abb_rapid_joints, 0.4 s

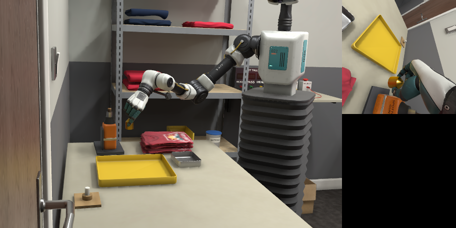R joints 24 36 85 31 -65 -36, 562 -503 151, 19 -43 -89, 92 40 0, 18, tips 15 23 124, 15 68 125, 7 45 63, -10 43 56, -22 41 51. Torso joints 393. Base. Camera 1970 397 539, -88 -44 -20, -46 89 4
MoveAbsJ [24.0,36.2,85.5,31.1,-64.7,-35.9], vmax, fine, tool0;
g_MoveTo 18.2;
Set_thumb [15.4,23.1,124.1];
Set_index [15.2,68.0,125.4];
Set_middle [6.6,44.5,62.9];
Set_ring [-10.2,42.7,55.8];
Set_little [-21.8,41.4,51.2];
Set_torso [392.5];
Set_base [0.0,0.0,0.0];

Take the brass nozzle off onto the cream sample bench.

MoveAbsJ [23.3,22.5,74.8,4.5,-56.3,-18.4], vmax, fine, tool0;
g_MoveTo 2.9;
Set_thumb [16.6,39.8,120.1];
Set_index [18.2,50.4,120.4];
Set_ring [-10.5,42.1,56.2];
Set_little [-21.0,40.6,52.1];
Set_base [-0.1,0.0,0.0];
